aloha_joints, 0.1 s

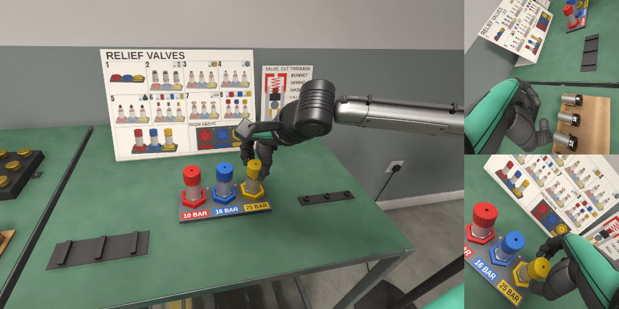R joints 120 76 -112 130 63 -64 58, 472 -238 98, -1 -1 -100, 100 5 -1, 41, tips 16 19 124, 24 75 126, 5 75 125, -10 42 58, -22 41 52. L joints 115 74 -101 86 123 -71 -52, 521 361 152, 0 0 -100, -51 86 0, 13, tips 17 -27 107, 17 -67 108, 6 -43 74, -10 -41 66, -22 -40 59. Torso joints 223. Base. Head -22 31. Camera 149 -33 435, 71 -32 -63, -37 -93 6
[2.015, 1.300, -1.770, 1.504, 2.140, -1.239, -0.901, 0.14, 0.017, -0.027, 0.107, 0.017, -0.067, 0.108, 0.006, -0.043, 0.074, -0.010, -0.041, 0.066, -0.022, -0.040, 0.059, 2.097, 1.327, -1.953, 2.262, 1.098, -1.122, 1.010, 0.43, 0.016, 0.019, 0.124, 0.024, 0.075, 0.126, 0.005, 0.075, 0.125, -0.010, 0.042, 0.058, -0.022, 0.041, 0.052, 0.223, 0.000, 0.000, 0.000, -0.380, 0.539]

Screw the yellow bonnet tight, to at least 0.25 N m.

[2.015, 1.299, -1.770, 1.503, 2.140, -1.238, -0.901, 0.14, 0.017, -0.027, 0.107, 0.017, -0.067, 0.108, 0.006, -0.044, 0.073, -0.010, -0.041, 0.065, -0.022, -0.040, 0.059, 2.088, 1.387, -1.950, 2.173, 1.376, -0.919, 0.413, 0.43, 0.016, 0.018, 0.124, 0.024, 0.075, 0.126, 0.006, 0.075, 0.125, -0.010, 0.040, 0.062, -0.022, 0.040, 0.056, 0.224, 0.000, 0.000, 0.000, -0.378, 0.539]
